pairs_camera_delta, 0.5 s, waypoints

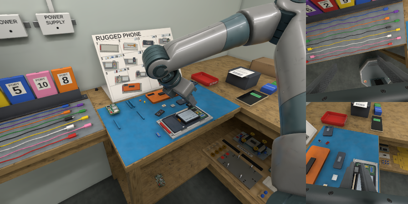R 150 -3 590, 54 40 74, 57 47 -67, 19. L -455 -3 283, 0 83 56, 88 -26 39, 128. Base. Head -28 34. Camera 384, 0 -83 -56

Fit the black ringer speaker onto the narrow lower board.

R: position x=+23 y=+8 z=+2 rotation rx=-0.1 ry=+2.6 rz=+1.2 grip=-5 | L: position x=-1 y=+0 z=+0 | base forward=+0 left=+0 turn_left=+0.0
